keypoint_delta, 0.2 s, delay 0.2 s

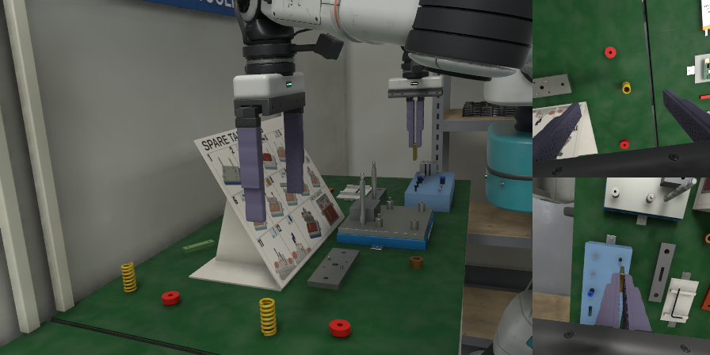R 375 196 1201, 1 100 2, -91 0 41, 6. L 5 166 619, 0 100 0, -41 0 -91, 128. Base. Camera 370, -1 22 98, 100 6 0

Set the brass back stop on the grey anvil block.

R422467429494501499504500495 L500500500500500500500500500 B500500500
